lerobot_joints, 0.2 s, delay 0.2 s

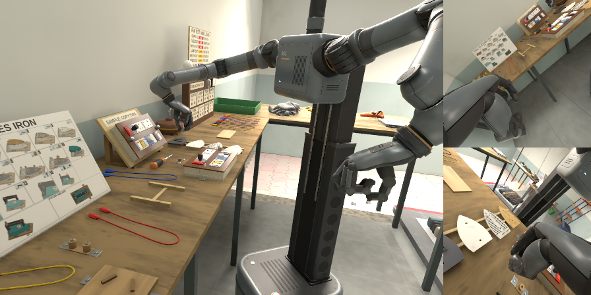R joints 46 61 -51 86 104 -106 -125, 484 -313 132, -1 0 -100, -93 37 1, 10, tips 17 32 123, 24 57 125, 6 60 124, -14 42 56. L joints 52 118 -91 87 164 -54 -94, 349 607 201, 0 0 -100, -77 64 0, 11, tips 17 -27 108, 26 -66 109, 6 -44 75, -13 -40 67. Torso joints 759. Base. Camera 818 999 463, -36 -88 -30, -93 36 6
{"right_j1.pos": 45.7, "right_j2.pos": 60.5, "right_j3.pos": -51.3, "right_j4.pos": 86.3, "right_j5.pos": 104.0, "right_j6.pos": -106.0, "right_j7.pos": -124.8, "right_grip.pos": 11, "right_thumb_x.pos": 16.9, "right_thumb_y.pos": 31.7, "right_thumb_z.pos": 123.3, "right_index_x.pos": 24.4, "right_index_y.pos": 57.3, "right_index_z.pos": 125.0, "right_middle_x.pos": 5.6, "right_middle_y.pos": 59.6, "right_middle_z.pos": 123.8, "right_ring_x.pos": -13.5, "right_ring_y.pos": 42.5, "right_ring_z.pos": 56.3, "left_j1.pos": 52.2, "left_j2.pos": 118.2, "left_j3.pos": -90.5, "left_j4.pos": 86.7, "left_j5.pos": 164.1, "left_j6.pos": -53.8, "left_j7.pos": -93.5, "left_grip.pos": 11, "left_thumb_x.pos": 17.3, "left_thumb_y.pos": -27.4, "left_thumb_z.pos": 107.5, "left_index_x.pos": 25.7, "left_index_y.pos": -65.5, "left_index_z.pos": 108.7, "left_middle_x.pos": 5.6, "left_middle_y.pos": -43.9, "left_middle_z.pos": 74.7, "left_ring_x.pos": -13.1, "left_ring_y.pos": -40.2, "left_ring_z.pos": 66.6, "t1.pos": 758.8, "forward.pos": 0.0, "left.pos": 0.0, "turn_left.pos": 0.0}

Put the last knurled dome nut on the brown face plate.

{"right_j1.pos": 62.4, "right_j2.pos": 49.4, "right_j3.pos": -69.9, "right_j4.pos": 83.9, "right_j5.pos": 105.4, "right_j6.pos": -105.0, "right_j7.pos": -132.5, "right_grip.pos": 0, "right_thumb_x.pos": 19.1, "right_thumb_y.pos": 46.3, "right_thumb_z.pos": 119.1, "right_index_x.pos": 23.4, "right_index_y.pos": 48.3, "right_index_z.pos": 121.9, "right_middle_x.pos": 5.6, "right_middle_y.pos": 54.3, "right_middle_z.pos": 121.9, "right_ring_x.pos": -13.4, "right_ring_y.pos": 42.5, "right_ring_z.pos": 56.2, "left_j1.pos": 52.2, "left_j2.pos": 118.3, "left_j3.pos": -90.5, "left_j4.pos": 86.8, "left_j5.pos": 164.2, "left_j6.pos": -54.0, "left_j7.pos": -93.5, "left_grip.pos": 11, "left_thumb_x.pos": 17.2, "left_thumb_y.pos": -27.4, "left_thumb_z.pos": 107.5, "left_index_x.pos": 25.6, "left_index_y.pos": -65.6, "left_index_z.pos": 108.7, "left_middle_x.pos": 5.6, "left_middle_y.pos": -43.9, "left_middle_z.pos": 74.8, "left_ring_x.pos": -13.1, "left_ring_y.pos": -40.2, "left_ring_z.pos": 66.7, "t1.pos": 758.2, "forward.pos": 0.0, "left.pos": 0.0, "turn_left.pos": 0.0}
